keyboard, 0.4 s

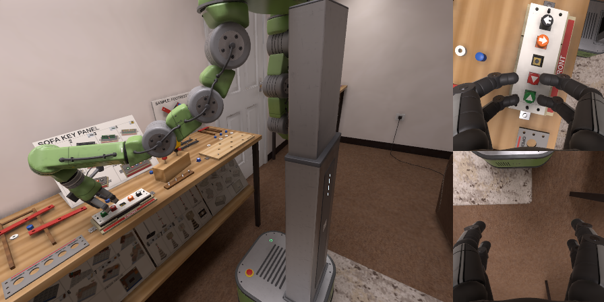R 432 720 1095, 1 100 0, -78 1 62, 126, tips 18 -74 147, 18 74 147, -18 74 147, -18 -74 147. L -478 454 587, 17 93 34, 89 0 -46, 27, tips 18 22 131, 18 -21 131, -18 -21 131, -18 21 131. Base. Camera 1330, -4 43 90, 100 9 0

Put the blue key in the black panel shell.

L> a9 r24 w72 k2 e20 j2 z11 thumb 0 2 0 index 0 -2 0 middle 0 -2 0 ring 0 2 0
